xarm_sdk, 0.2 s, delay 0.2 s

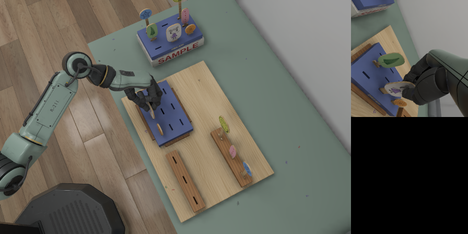R 624 129 921, 5 -54 -84, 100 -4 9, 0, tips 19 46 149, 31 64 151, 8 66 150, -13 50 71. Camera 543 -293 1846, 14 35 -93, 88 -47 -4
arm.set_servo_cartesian([624.1, 128.8, 920.8, 174.0, 32.6, 84.6])
arm.set_gripper_position(2)
arm.move_thumb(19.4, 45.8, 148.9)
arm.move_index(31.5, 64.0, 150.8)
arm.move_middle(8.3, 66.3, 149.9)
arm.move_ring(-13.1, 49.7, 71.4)

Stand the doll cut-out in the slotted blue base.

arm.set_servo_cartesian([624.1, 128.8, 915.4, 174.1, 32.7, 84.6])
arm.set_gripper_position(1)
arm.move_thumb(20.4, 52.0, 147.1)
arm.move_index(30.4, 60.6, 149.7)
arm.move_middle(8.1, 64.1, 149.0)
arm.move_ring(-13.0, 49.7, 71.3)
